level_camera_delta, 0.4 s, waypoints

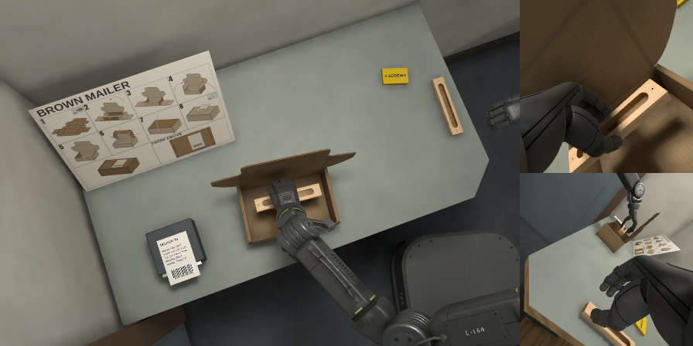R 607 1219 355, -19 98 -6, -92 -20 -35, 27, tips 13 20 104, 17 59 105, 4 59 105, -10 59 102, -23 61 92. L 76 1232 172, -1 100 3, 21 4 -98, 26, tips 13 -20 104, 18 -59 105, 3 -59 105, -11 -58 102, -23 -56 92. Base. Camera 2092, 1 98 19, 100 -1 0

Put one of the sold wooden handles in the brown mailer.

R500500500500500500500t500500500i500500499m500500500l501501500 L499578498500500500485t501479494i500512497m500505499r500504499l500500500 B500500500
